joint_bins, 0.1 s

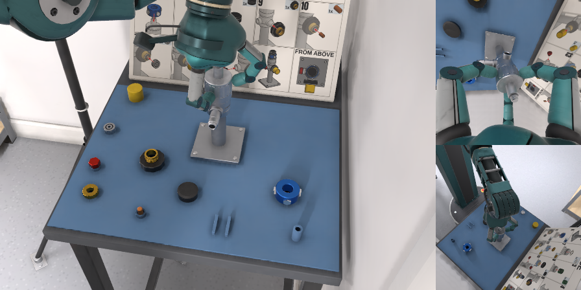R joints 25 49 39 -5 -113 -12, 558 -227 137, 24 -6 -97, 94 -24 24, 42, tips 0 -30 137, 25 14 137, -25 14 137. Torso joints 829. Base. Camera 14 -358 613, 65 16 -74, 23 -97 -1

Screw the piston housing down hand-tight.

128 128 127 128 128 128 81 128 126 129 130 129 129 126 129 129 128 128 128 128
